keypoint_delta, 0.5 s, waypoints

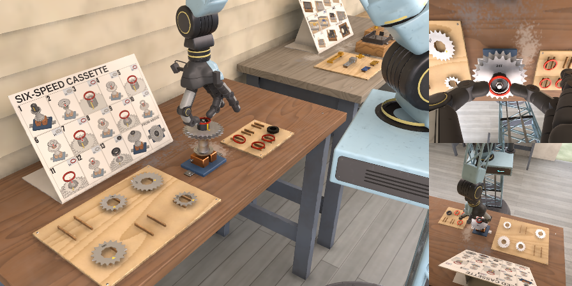R -32 553 1098, 4 100 -4, 66 0 76, 35, tips 0 -31 158, 30 113 166, 0 27 160, -30 113 166. Camera 693, 0 50 87, 100 0 0

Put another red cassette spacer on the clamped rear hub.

R503503497504500516484500494t500502499i500500500m500498500r500500500
